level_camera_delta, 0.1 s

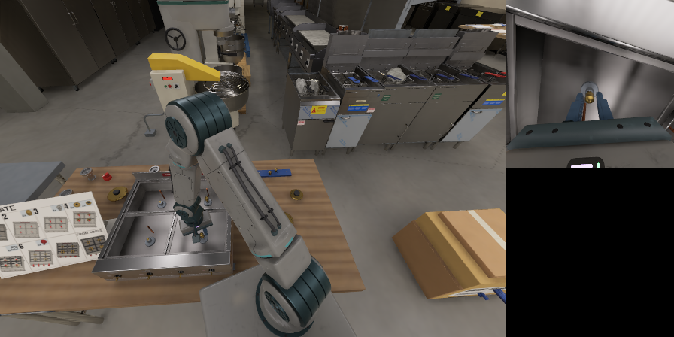R -211 749 343, 0 100 0, -91 0 -41, 24. Base. Head -21 46. Camera 855, 0 72 69, 100 0 0

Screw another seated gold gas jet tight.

R500500499500500500476
